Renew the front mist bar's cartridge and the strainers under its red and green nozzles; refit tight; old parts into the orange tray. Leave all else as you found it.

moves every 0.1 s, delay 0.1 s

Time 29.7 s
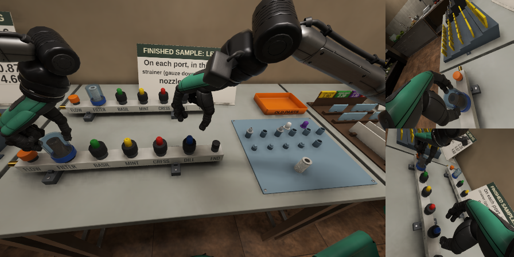C543 R503557319500600500419500559042t515518624i524575625m507575625r490540566l479539559e603536299 L419571310500600500593500538044t517483624i523423625m505425625r490457556l478458551e399503251 E481536

L501500500501540500500t500503500i500497500m500497500
L501500500501548499500t499506500i501494500m501493500r500502504l500502504e479499467
L501500499500552499500t498504500i501495500m502493500l500501503
L501499499500552500500t498502500i501498500m502495500r500502507l501502506
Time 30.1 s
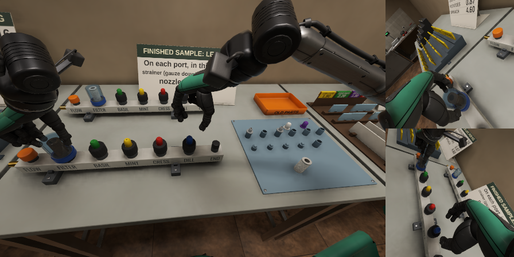C543 R503558319500600500419500559042t515518624i524575625m507575625r490540566l479539559e603536298 L419571311500600500598500482051t517485624i523418625m505421625r490457556l478459551e392503241 E481536

L501500499501552500500t499499500i500502500m501500500r500500504e475518455
L501500499501552499500t499499500i500503500m500503500r500500504l500500503
L501499499501552499500i500504500m500504500r500500502l500500502
L500499500501551500500r500500502l500500502
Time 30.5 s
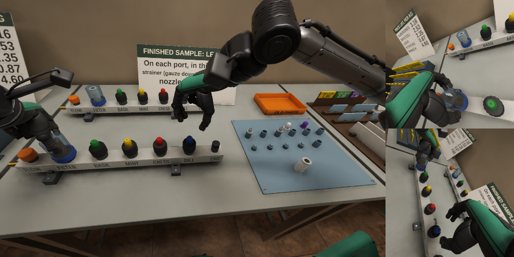C543 R503558319500600500419500559042t515518624i524575625m507575625r490540566l479539559e603536298 L419571311500600499557500418054t515487624i523418625m506417625r490459563l478460557e382510222 E481536

L500500500502549500500m500503500r500500502l501501502
L499499500501546499500
L499499500501545499500r500501501
L498500501501545499500
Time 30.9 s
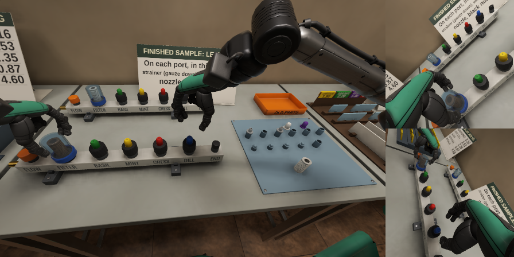C543 R503558319500600500419500559042t515518624i524575625m507575625r490540566l479539559e603536299 L419571310499600500488500401051t515487624i523420625m506420625r490459565l479461559e378520210 E481536

L498501501500545500500e499508513
L499500501500547500500
L499500500500549500500
L499499500501551500500
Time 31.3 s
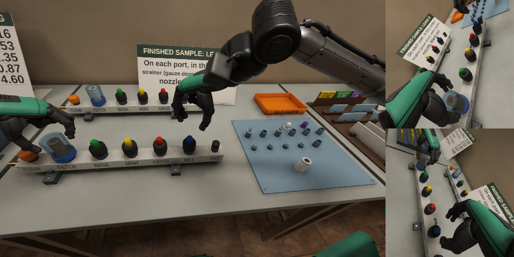C543 R503557319500600500419500559042t515518624i524575625m507575625r490540566l479539559e603536299 L419571310499600500428499431051t515487624i523420625m506421625r490460566l479461560e377523215 E481536

L500500500500552500500e510499542
L500500500500553500500
L500501501500553501500e519497548
L500500501500552501500
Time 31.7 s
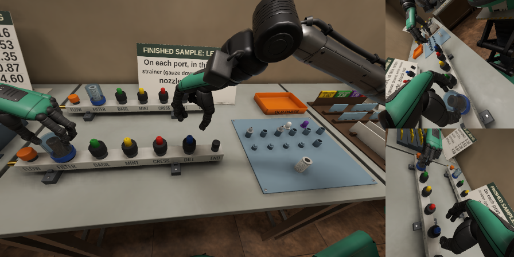C543 R503557318500600500419500559042t515518624i524575625m507575625r490540566l479539559e603536299 L419571310500600500400500501051t515487624i523420625m506421625r490460566l479461560e381523232 E481536

L500500499500552501500e524494542
L500501499500553501500
L500500500500553502500t500499500e524494531
L500500500500552502500e524483524
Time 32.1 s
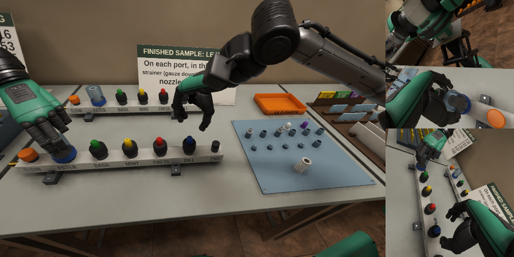C543 R503558319500600500419500559042t515518624i524575625m507575625r490540566l479539559e603536299 L419571311501600501429500571052t515487624i523420625m506421625r490460566l479461560e390522249 E481536

L499499500500544502500e521476515
L499498499500525501500
L499499499500509501500
hold
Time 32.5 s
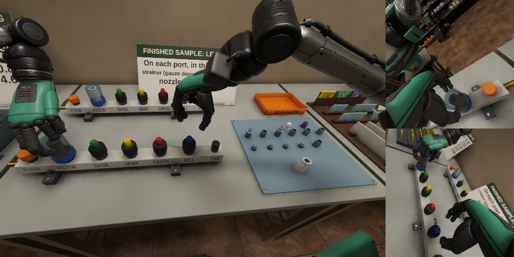C543 R502557319500600500419500559042t515518624i524575625m507576625r490540566l479539559e603536298 L419571311501600500482500598051t515486624i523420625m506421625r490460566l479461560e398516256 E481536

hold
hold
hold
L500499500500498500500t500496500i500504500m500504500
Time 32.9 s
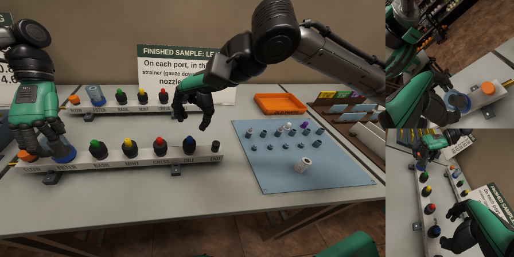C543 R503558319500600500419500559042t515518624i524575625m507576625r490540566l479539559e603536298 L419571310500600500483500599051t515486624i523420625m506421625r490460566l479461560e398516257 E481536

L500499500500496500500t500490500i500510500m500510500
L500500500500492500500t500495500i500502500m500502500
L500500499500487500500t501482497i499506499m500505498r500500498l500499498e497498497
L500500499500479500500t504466490i498513497m499512495r500500497l500500497
